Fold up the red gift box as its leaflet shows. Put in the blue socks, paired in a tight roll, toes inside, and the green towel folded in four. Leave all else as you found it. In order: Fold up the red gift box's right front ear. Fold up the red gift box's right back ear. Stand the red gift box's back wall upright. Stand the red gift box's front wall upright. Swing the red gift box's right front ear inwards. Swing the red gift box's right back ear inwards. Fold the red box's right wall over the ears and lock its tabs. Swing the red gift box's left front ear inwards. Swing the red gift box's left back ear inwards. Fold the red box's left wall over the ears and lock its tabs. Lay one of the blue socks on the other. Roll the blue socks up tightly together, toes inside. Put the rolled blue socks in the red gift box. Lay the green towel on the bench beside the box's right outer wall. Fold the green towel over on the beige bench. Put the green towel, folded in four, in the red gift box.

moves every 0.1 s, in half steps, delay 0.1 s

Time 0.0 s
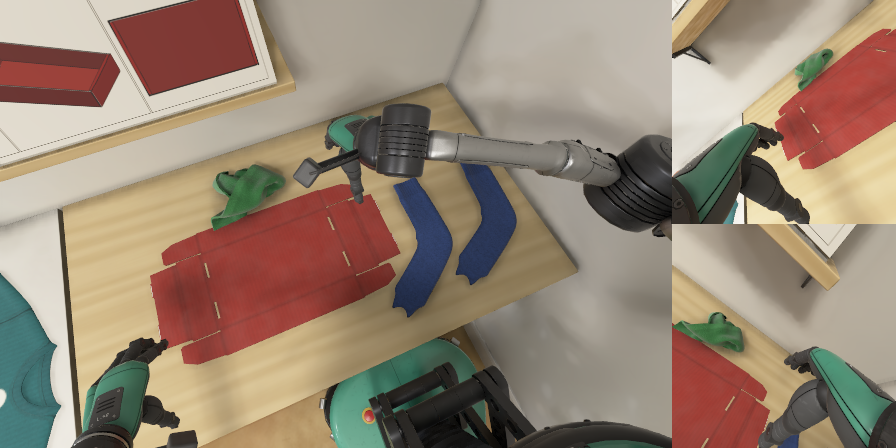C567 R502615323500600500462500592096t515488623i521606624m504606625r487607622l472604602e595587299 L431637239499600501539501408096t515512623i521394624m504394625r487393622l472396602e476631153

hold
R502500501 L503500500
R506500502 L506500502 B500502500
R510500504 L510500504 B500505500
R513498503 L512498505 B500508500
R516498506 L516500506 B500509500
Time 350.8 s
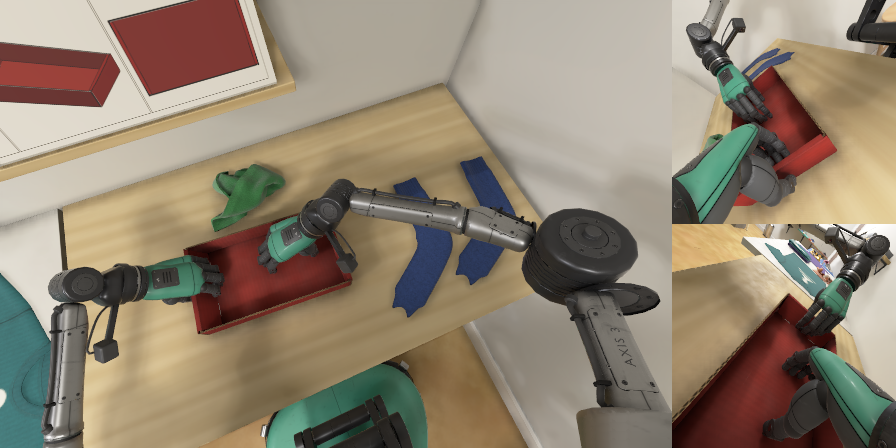C567 R474664296498600501406498466077t515501625i521594626m504592625r487595622l472595607e571594278 L429662277500600500406500466027t515471623i520430626m504429625r488431621l473431609e414626191

L500502500t500499501i500505499m500501500r500503500l500503500
Lt500492499i500509498m500503499r500505500
L498502499500500497500t502480494i500515496m501507498r500503499l500503500
L496502499t504467486i500520494m501510497r500504499
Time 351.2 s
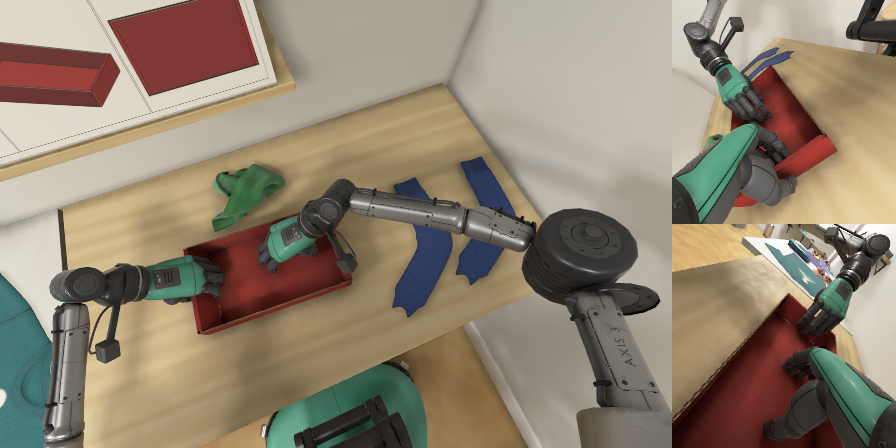C567 R474664296498600501406498466077t515501625i521594626m504593625r487595622l472595607e571594278 L429662277500600501406500466026t515472624i521431626m504430625r488433622l473433609e414626191

Rt500501500i500499499 L496500499501500493500t504466484i500518494r500505499
L496500499502500491500t504467485i499519494m500508498r500504499l500502500
L494500498504500490500i499520493m500509497r500505499
L494500498505500488500l500502500
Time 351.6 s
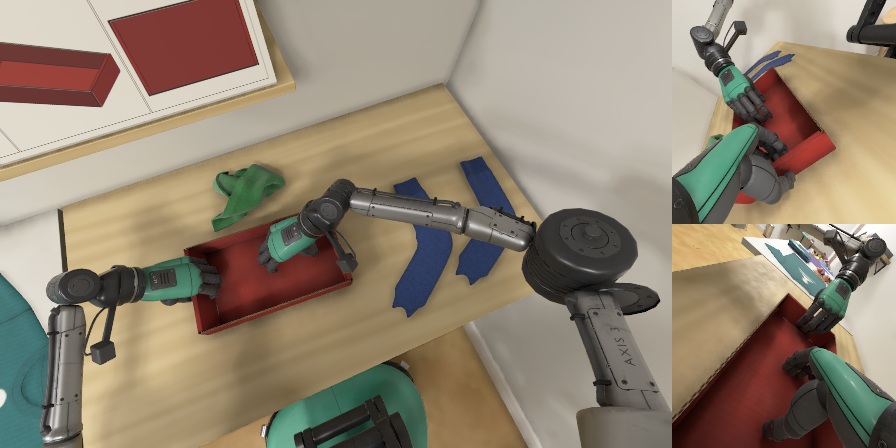C567 R474664296498600501406498466077t515500625i521593625m504592625r487595622l472595607e572594278 L428663277504600502406504466017t516466623i521434625m504434624r487435621l473435609e414627191

L493500499505500486500t504470485i499521492r501506498
L496500499505500486500r501506498
Rt501500500 L496498499505500486500
Ri500501500 L497496500505500486500t504473487i499520493m500509497r500505499l500503500
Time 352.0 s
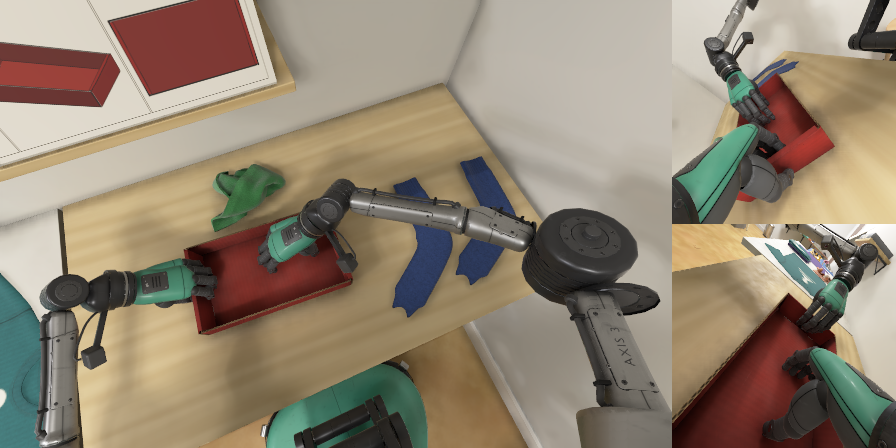C567 R474664296498600501406498466077t515500624i521593625m504592625r487595622l472595607e572594278 L427663277513599505407514467009t516461621i521437624m504437624r488437621l473436609e414627189

Rm500503501 Lt503476489r500503500
Li499518493l500502500
L500498500t503475488i499519493m500507498r500504499l500503499
Lr500505498
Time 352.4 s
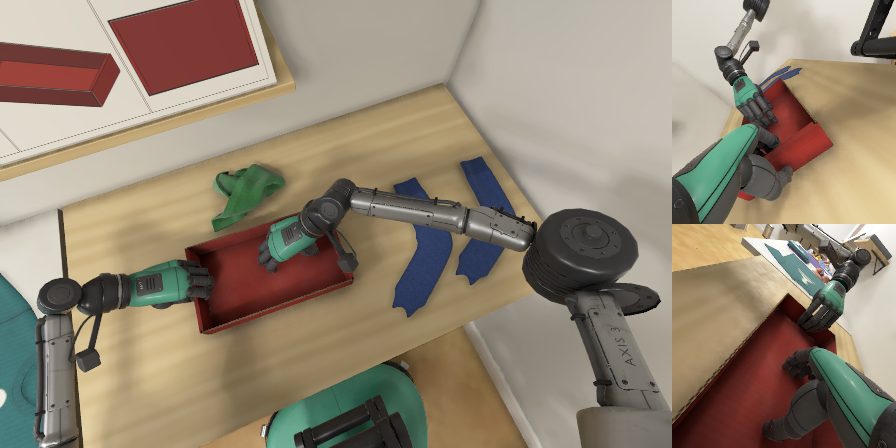C567 R474664296497600501406498466077t515500624i521594625m504591625r487595622l472595607e572594278 L427663277519598507408520467003t516458621i521440625m504440624r488439621l472438609e414628189

L500498500501498498500
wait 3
Lm501507496l501502500
hold
L501494498
L503494497500500500500
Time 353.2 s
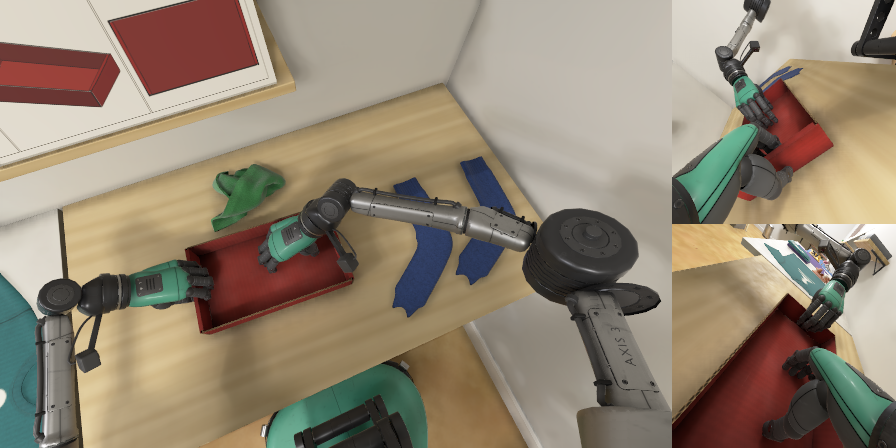C567 R474664296497600501406498466077t515500624i521594625m504592625r487595622l472595607e572594278 L427663277520598507408521467003t516459621i521441625m505440624r487439621l473438610e414628189

hold
hold
L503502500498498509500
L506504500494498519500
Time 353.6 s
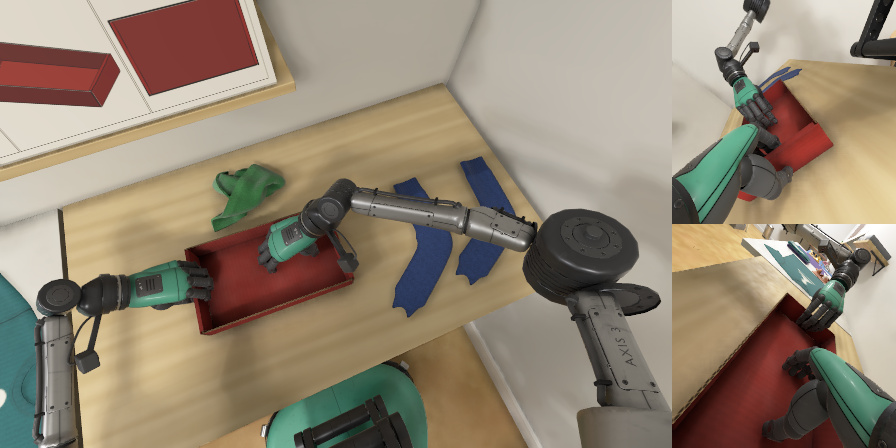C567 R474664296497600501406497466077t515500624i521594625m505591625r487595622l472595607e572594278 L427662276519598507408520467003t516459621i521441625m505440624r487440621l473438609e414628189

L508504499493498523500
L509500502493498520500
L506500502495498514500i499517492m500507497l500502499
hold
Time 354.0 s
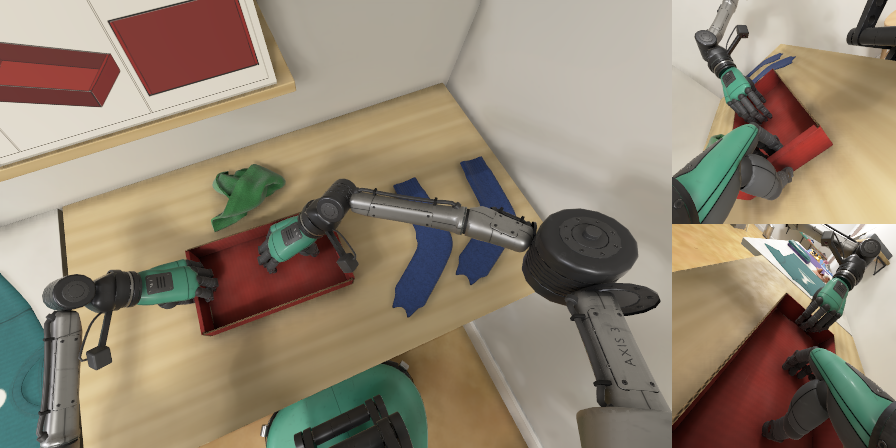C567 R474664296497600501406498466078t515500624i521594625m505593625r487595622l472595607e572594278 L427663276505600502406505465004t516460622i521441625m505441623r487441620l473439609e413627189

hold
L502498501500500503500t502480491i500512495m500505498r501502499
L503494503498500506500t501493498i500504499m500502500r500501500
L503492503498500506500t500501500i500499500m500499500r500499500l500499500
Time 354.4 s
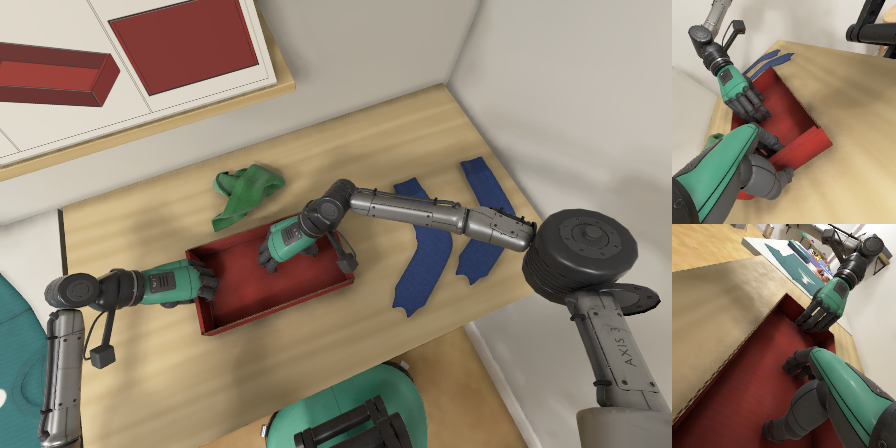C567 R474664296497600501406498466078t515500624i521594625m505593625r487595622l472595607e572594278 L428663276502600501406502465004t515460622i521441625m504441623r488441620l473440608e413627189

L503488503t500501500m500499500r500498500l500498500
Rt500501500 L503484500t500501499i500498500m500498499r500497500l500497500
L500476500t500500499i500498500m500497500r500497500l500497500
L500462500t500506499i500494500m500493500r500494500l500492501
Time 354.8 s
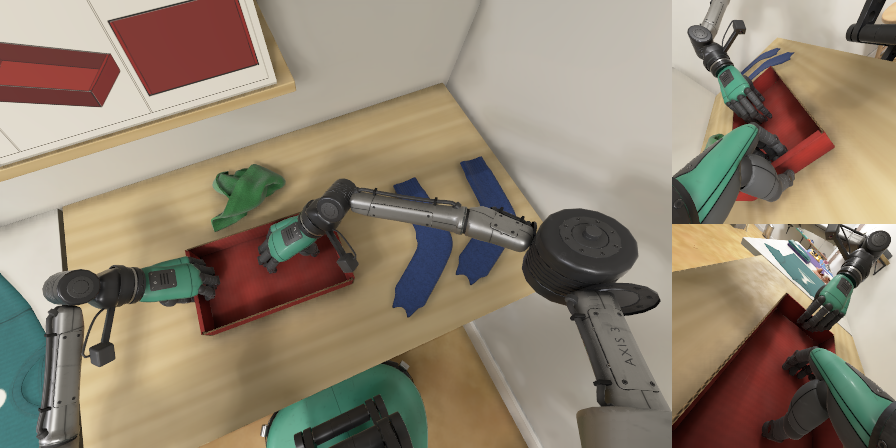C567 R474664296497600501406498466079t515500624i521594625m504593625r487595622l472595607e572594278 L428660276500600500406500465010t515464623i521440625m504439623r488438621l473438608e413626190

L499450502t500511501i500493500m500493501r500494501l500491501
L493448499t500511502i500494501r500495501
L486456495t500506502i500496501m500498502r500497501
L478472492t500502501m500499501
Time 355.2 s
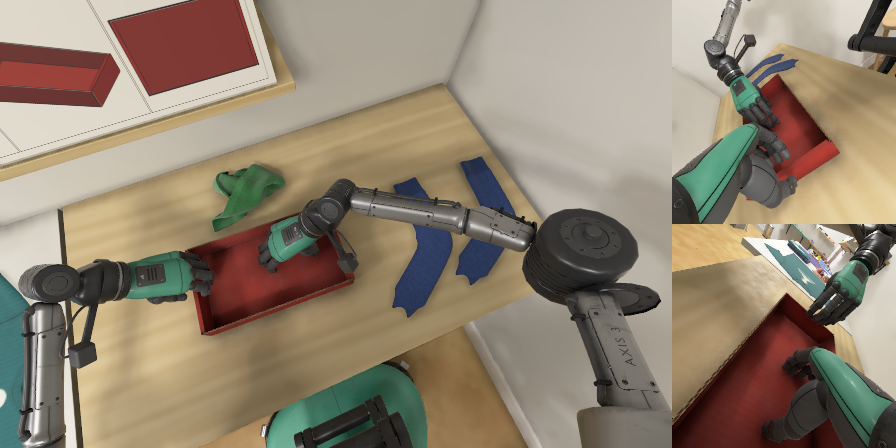C567 R474664296497600501406498466079t515500624i521594625m504593625r487595622l472595607e572594278 L427651276500600500406500465027t515474624i521432625m504432624r488432621l473429609e411624191

L477486493r500499500
L483506495
L491516498
L497522497
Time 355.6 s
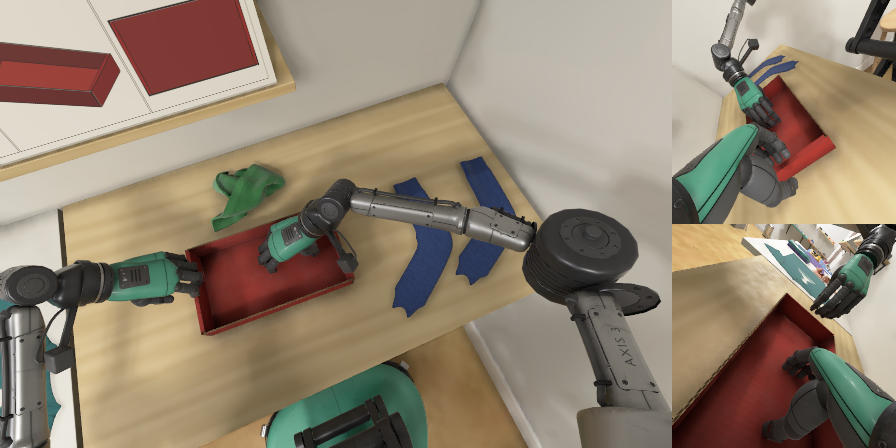C567 R474664296497600501406498466079t515500624i521594625m504593625r487595622l472595607e572594278 L424649275500600500406500465029t515475624i521431626m504431625r488431622l473429609e410623191

L498520499
L500520500
L499522502m500499501
R500504500 L497522500
